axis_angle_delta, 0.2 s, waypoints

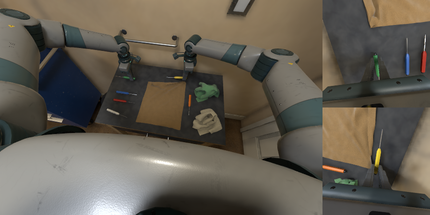R 671 -67 799, 1 0 -100, 99 10 1, 14. L 617 297 792, 0 0 -100, -100 1 0, 14. Base. Camera 117 11 1471, 41 6 -91, 15 -99 0

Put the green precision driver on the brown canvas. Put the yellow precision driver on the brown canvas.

right position: -9.5 2.1 1.1; rotation: 0.10 0.93 0.34 0.9; gripper: 0.0
left position: -3.0 -2.2 2.7; rotation: 0.01 1.00 -0.05 0.5; gripper: 0.0
base: 0.0 0.0 0.0
